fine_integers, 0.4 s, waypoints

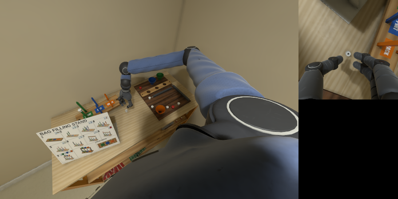R 661 -124 112, -1 21 -98, 92 39 8, 29, tips 0 -27 176, 15 25 178, -15 25 178. Base. Head -31 53. Camera 121 -46 867, 51 -31 -80, -52 -85 0
66134,-12355,11182,-16464,-25156,-2596,2914,0,-2664,17643,1517,2483,17785,-1517,2517,17806,0,0,0,-5485,9227

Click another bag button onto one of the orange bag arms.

66032,-10717,5552,-17099,-26276,-199,2913,0,-2730,17632,1517,2491,17780,-1517,2526,17800,5,11,12,-5489,9227
